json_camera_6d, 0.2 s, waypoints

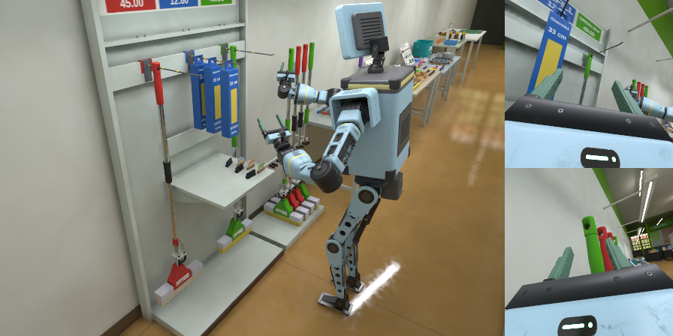R 228 -651 2283, 19 -89 41, 97 11 -22, 60. L 78 -232 1706, -37 -86 34, 89 -22 40, 92. Base. Camera 961, 0 -89 -46
{"right": {"position": [0.228, -0.651, 2.283], "rotation": [-0.148, -0.437, -0.887, 0.970, 0.110, -0.216], "gripper": 0.060}, "left": {"position": [0.078, -0.232, 1.706], "rotation": [0.271, -0.454, -0.849, 0.888, -0.223, 0.402], "gripper": 0.092}, "base": [0.000, 0.000, 0.000]}

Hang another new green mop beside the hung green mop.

{"right": {"position": [0.230, -0.653, 2.288], "rotation": [-0.156, -0.438, -0.885, 0.965, 0.124, -0.231], "gripper": 0.060}, "left": {"position": [0.078, -0.232, 1.706], "rotation": [0.271, -0.453, -0.849, 0.888, -0.222, 0.402], "gripper": 0.092}, "base": [0.000, 0.000, 0.000]}
